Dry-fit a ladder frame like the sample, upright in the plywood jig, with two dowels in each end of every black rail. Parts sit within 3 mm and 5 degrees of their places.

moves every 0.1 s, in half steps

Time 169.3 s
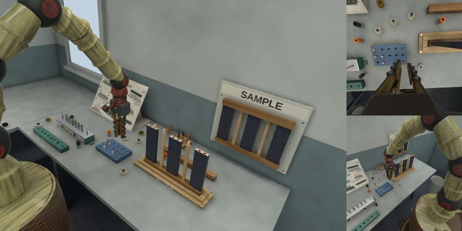C529 R444667490500600500579500439018e403521430

R443584512
R458572509
R476560504
R491542500
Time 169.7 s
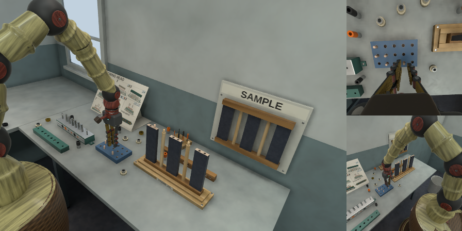C529 R435682493500600500579500439018e404528438

R497526496
R501510498
hold
hold
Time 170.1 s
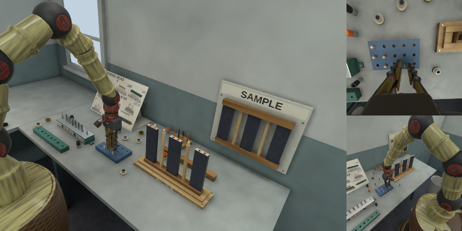C529 R434686493500600500579500439018e405530440

hold
hold
hold
R504496497
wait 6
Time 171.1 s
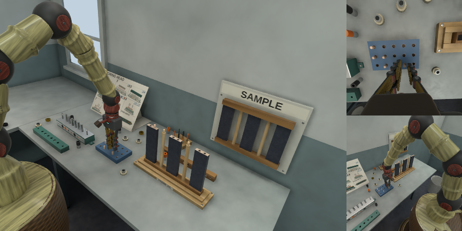C529 R435686493500600500579500439018e405530440

R500512496
R500526496
R499530497
R500520500
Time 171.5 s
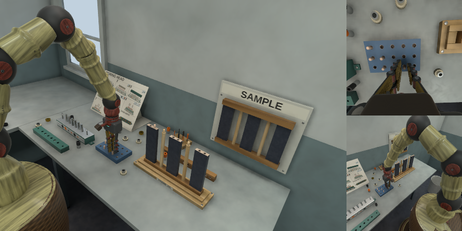C529 R435691493500600500579500439018e406533442

R499510497
hold
hold
R501496498500500500489
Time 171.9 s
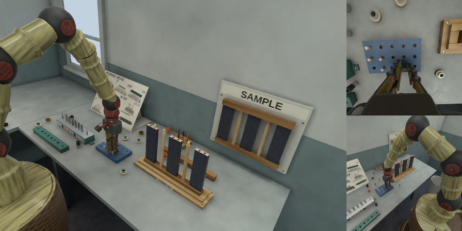C529 R434692492500600500579500439018e407534443

R501498498
hold
hold
hold
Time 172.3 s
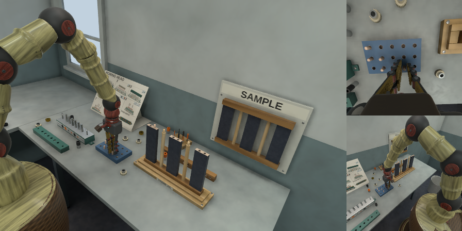C529 R435693492500600500579500439013e407534443

hold
hold
hold
R501496498500500500497
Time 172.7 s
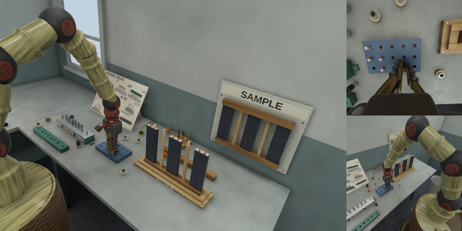C529 R435693492500600500579500439009e407534443

hold
hold
hold
R499480497
R501460498500498500500
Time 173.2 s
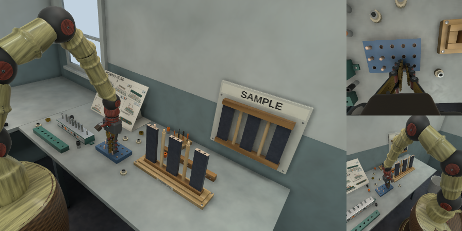C529 R435692492500600500579500439009e406533443

R506438496501490498500
R514426494500484500500
R530412492500480500500
R549406490500480500500
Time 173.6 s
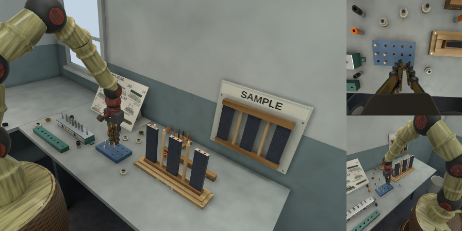C529 R438677492500600501585500447009e403525435

R560404487499484502500
R562406486499486502500
R562406488500486500500
R560406487498488499500
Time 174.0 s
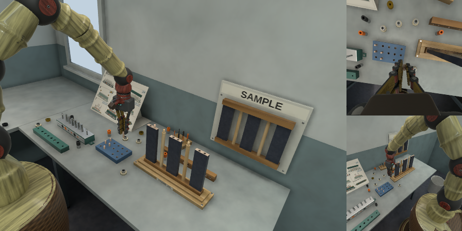C529 R451656489500600501591501458009e404518425

R560402487498490499500
R561404485498490499500
R564408482500488500500
R571416481500486500500
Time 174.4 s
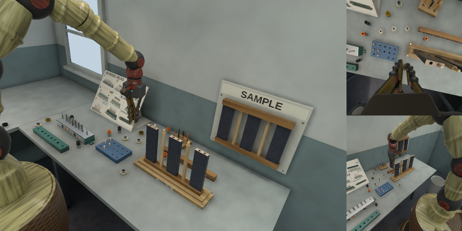C529 R464637486500600501594501466009e404513419

R580432481498484499500
R584452478498482499500
R576478481498480499500
R559498484500480500500
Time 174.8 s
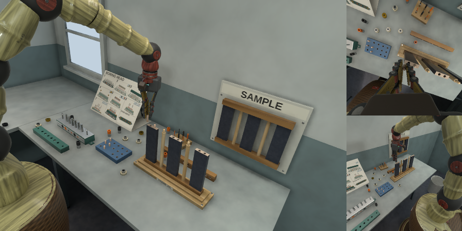C529 R481629483499600501598501478009e410514417

R531510491501486498500
R509514495499492497500
R496508498499496497500
hold
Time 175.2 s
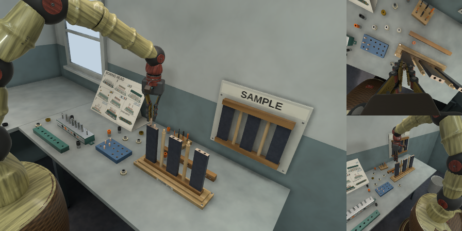C529 R483632482500600500599500484009e413516418

hold
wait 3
R496496498
R496496500
hold
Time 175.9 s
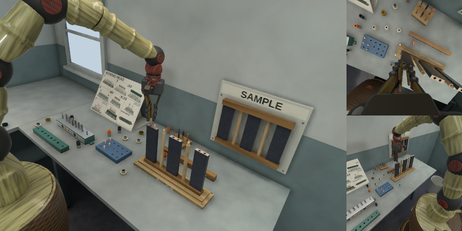C529 R483632482500600500599500484009e412516418

hold
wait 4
R496498498
R496504498
R496508498
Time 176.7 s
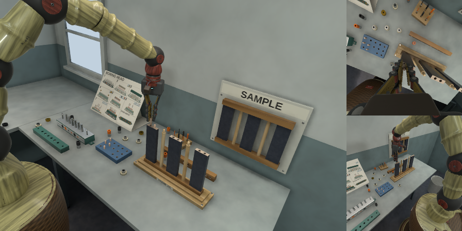C529 R483633482500600500599500484009e412516418

R497508496
R497508496
R496508498
R496508498
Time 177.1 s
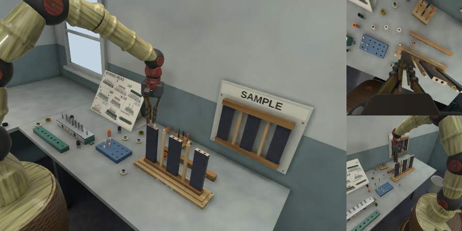C529 R483635482500600500599500484009e413516419

R498508499
R498510499
R498510499
R496506498
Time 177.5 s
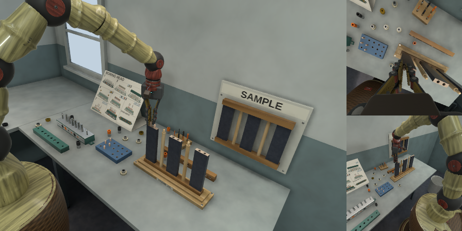C529 R483638482500600500599500484009e414517420

hold
hold
hold
R498496499500500500509
hold
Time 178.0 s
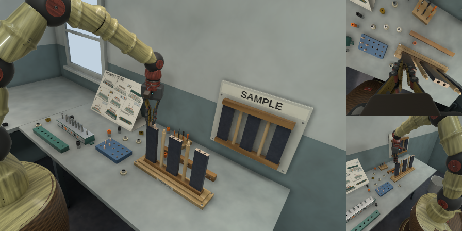C529 R483638482500600500599500484009e414517420

hold
hold
hold
hold
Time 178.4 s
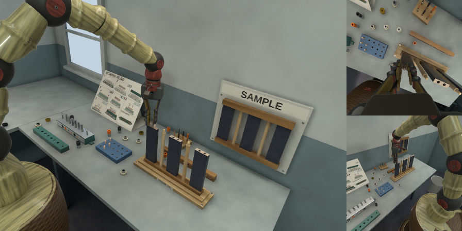C529 R483638482500600500599500484018e414517420

hold
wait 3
R497480496
R494464499
R477458507
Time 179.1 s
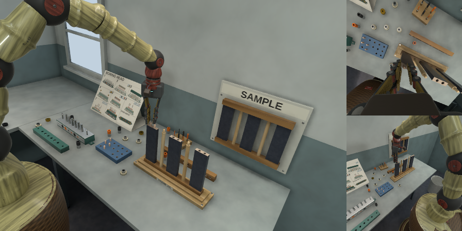C529 R483634482500600500599500484018e413516419

R453470515
R426490524
R410514530
R405536532
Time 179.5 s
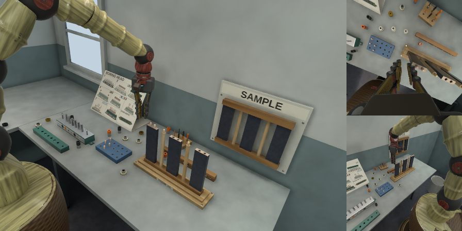C529 R470633487501600500599500484018e406513418

R409550532
R415560528
R419566525
R422570523
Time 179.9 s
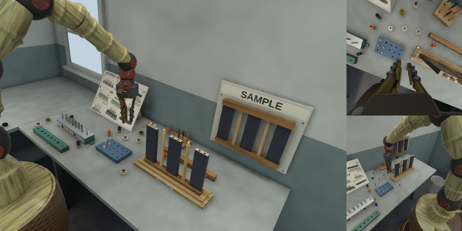C529 R454643493501600500599499484018e401515423

R423572521
R425574522
R427576522
R429576523
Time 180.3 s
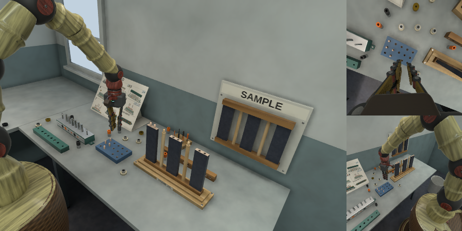C529 R436661498501600500599499484018e398519431

R430576520
R437576516
R447574514
R464566509
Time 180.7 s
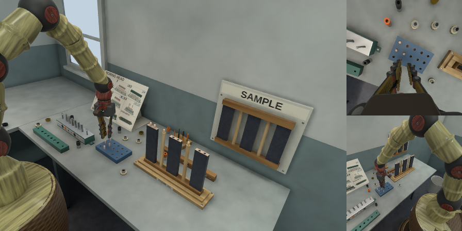C529 R423677502501600500599499484018e396526440

R480554506
R493536501
R499522497
R503508499
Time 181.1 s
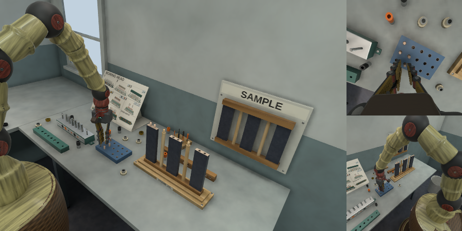C529 R420686503500600500599500484018e397531445

hold
hold
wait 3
R503498495
hold
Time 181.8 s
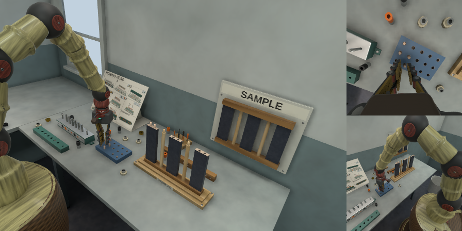C529 R420687503500600500599500484018e397532445

hold
R501496498
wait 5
R501512498
R503526499
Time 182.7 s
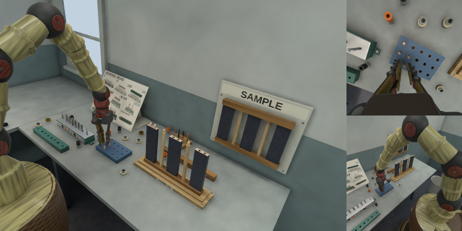C529 R420687503500600500599500484018e397532446

R502528496
R501518498
R499508497
hold
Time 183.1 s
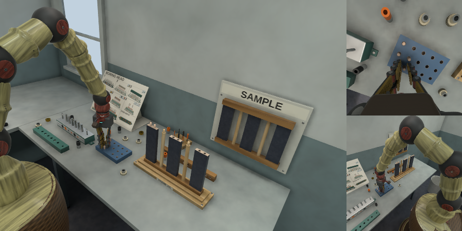C529 R420693503500600500599500484018e398535448

hold
hold
R502498496500500500489
hold
hold
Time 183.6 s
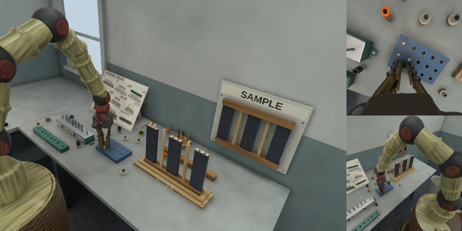C529 R420693503500600500599500484018e398535449

R501496498
hold
hold
hold
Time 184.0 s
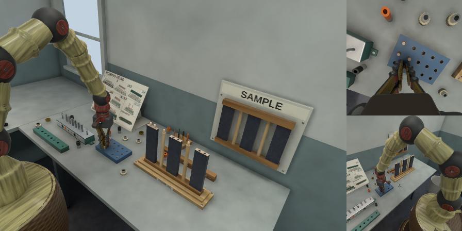C529 R420693503500600500599500484009e398535449

R501496498500500500497
hold
hold
hold
R501478498
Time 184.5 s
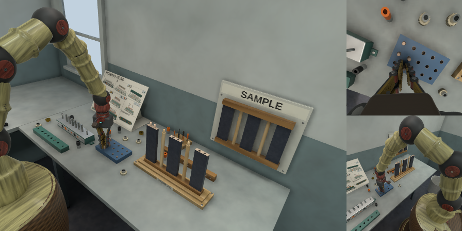C529 R420692503500600500599500484009e398535449

R502458496
R511432492
R524420483
R544414473
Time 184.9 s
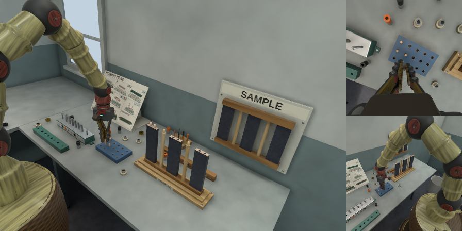C529 R422681502500600500599500484009e397528442

R565418462
R579426452
R587432449
R590438448
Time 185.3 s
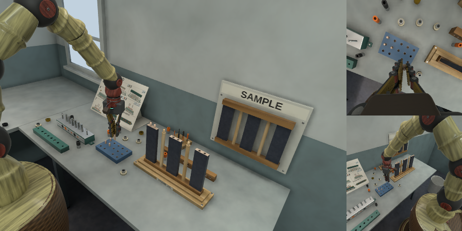C529 R437666493500600501599500484009e400520430

R590440448
R591438449
R591438449
R591436450
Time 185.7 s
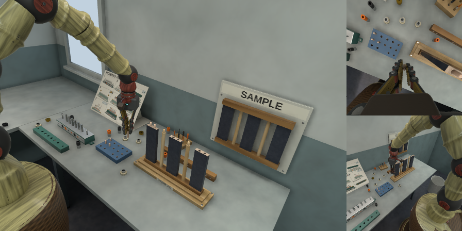C529 R458652482500600501599500484009e404516421

R590436452
R589434454
R591434455
R591436455
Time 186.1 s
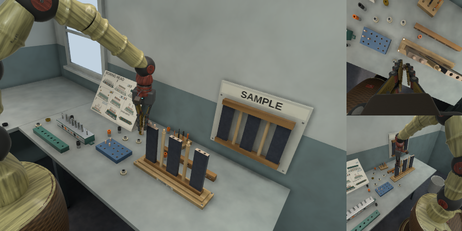C529 R477639473500600501599500484009e408514414

R593440454
R595446455
R597452456
R598464458
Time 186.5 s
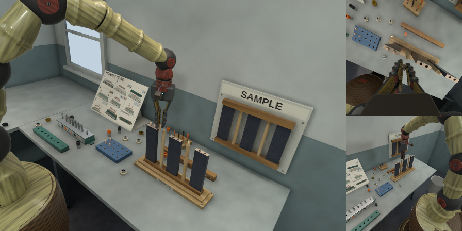C529 R497629464500600501599500484009e416515411

R599478461
R587496467
R568510475
R538518485
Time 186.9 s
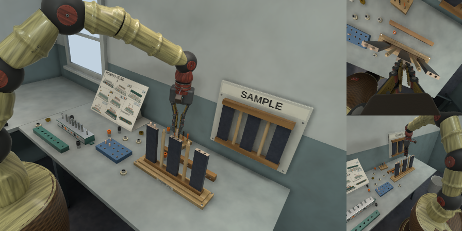C529 R514629458499600500599501484009e427520411

R514518494
R501512498
R496502500501500498500
hold
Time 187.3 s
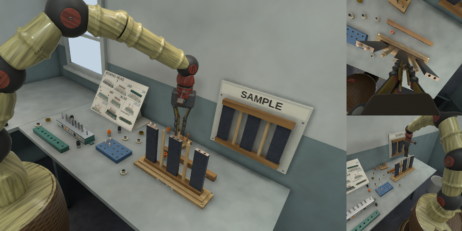C529 R515632458500600500599500484009e429522412

hold
R498496499
hold
R496494500
R493494501
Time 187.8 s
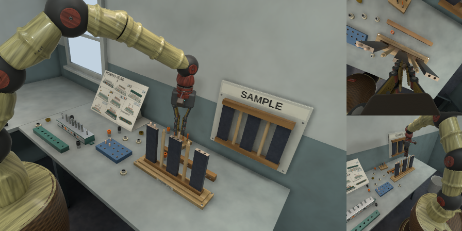C529 R515632458500600500599500484009e429522412

hold
hold
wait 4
R498498499
R499504497
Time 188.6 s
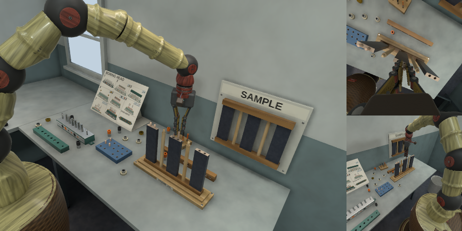C529 R515632458500600500599500484009e429521412

R499508497
R499508497
R498508499
R496508498
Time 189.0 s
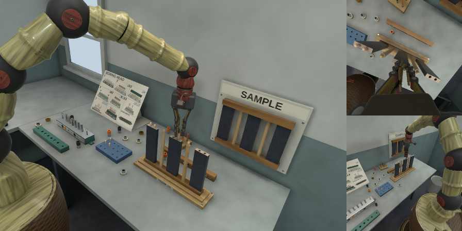C529 R516634458500600500599500484009e429522412

R496508500
R496508498
R496508498
R496508498
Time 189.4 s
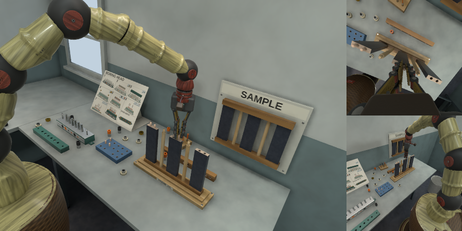C529 R515637458500600500599500484009e430523412

R496506498
hold
hold
hold
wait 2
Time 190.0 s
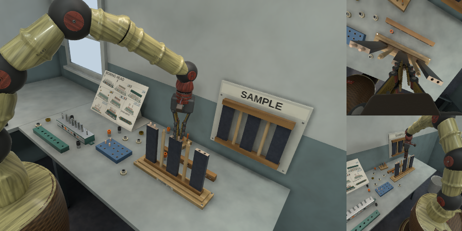C529 R515638458500600500599500484009e430523412

R497496501500500500509
hold
hold
hold
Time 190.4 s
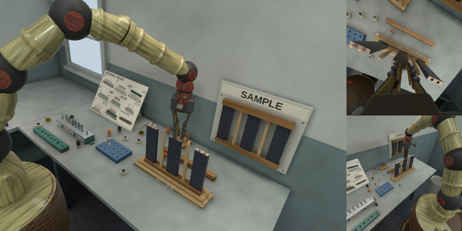C529 R515638458500600500599500484018e430523413

hold
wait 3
R496478498
R494460499
R473454509
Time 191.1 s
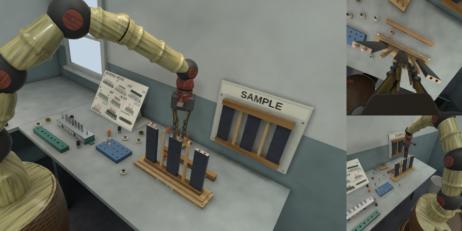C529 R515634458500600500599500484018e429522412

R445464518
R416480531
R399494538
R391508543
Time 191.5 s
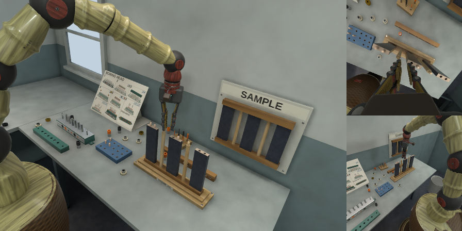C529 R503630463500600500599500484018e419516412

R392514543
R396526545
R399534549
R404542551
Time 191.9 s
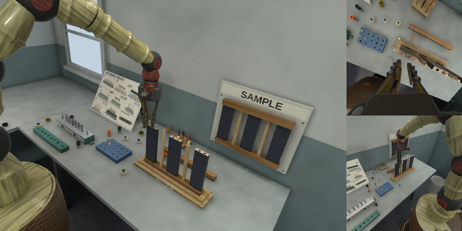C529 R479636473501600500599499484018e409514414

R409550551
R414558554
R418562554
R420564555
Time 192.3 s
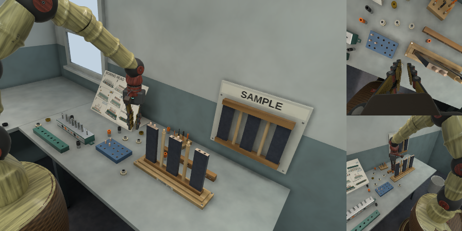C529 R461648485501600500599499484018e405516420

R421566553
R422564556
R422564556
R422564556
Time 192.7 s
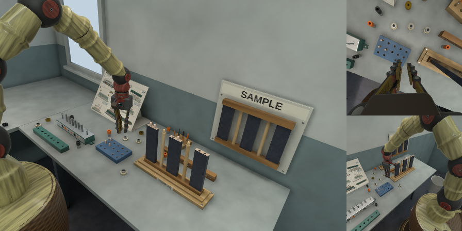C529 R445662496500600500599500484018e403521431

R423566554
R429568550
R436570545
R453564533
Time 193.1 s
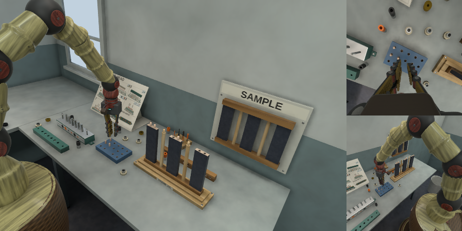C529 R431674506500600500599500484018e400529442

R470558521
R487542509
R496526503
R501510498
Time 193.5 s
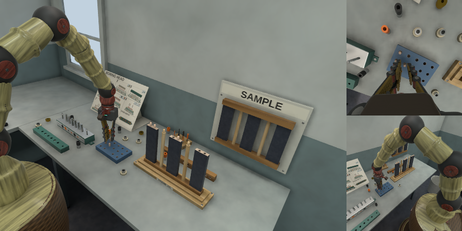C529 R425686510500600500599500484018e399534448

hold
hold
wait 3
R503498495
hold
